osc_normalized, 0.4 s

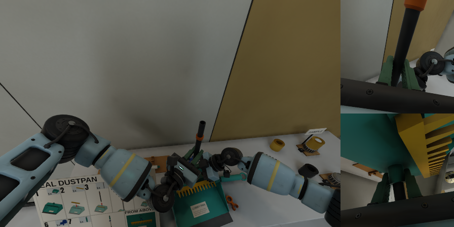R 405 -97 106, -2 71 -70, -100 -3 0, 28. L 411 -104 285, 76 -65 -2, -65 -76 0, 18. Base. Head 0 41. Camera 112 0 739, 75 0 -66, 0 -100 0

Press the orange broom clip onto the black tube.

[0.000, 0.000, 0.000, -0.001, 0.003, 0.002, 0.14, 0.000, 0.000, 0.000, 0.000, 0.000, 0.000, 0.79, 0.000, 0.000, 0.000, 0.000, 0.000]
